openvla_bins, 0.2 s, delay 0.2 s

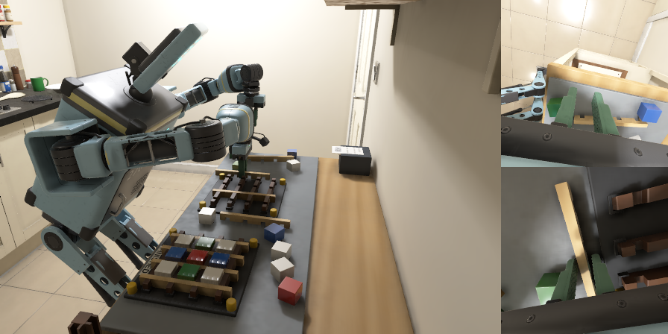R -27 23 1264, 1 92 40, -21 39 -90, 23. L 2 -186 1487, -1 92 40, 98 10 -19, 24. Base. Camera 1406, 0 -92 -39

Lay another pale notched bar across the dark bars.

128 128 128 128 128 128 0 128 128 128 128 128 128 56 128 128 128
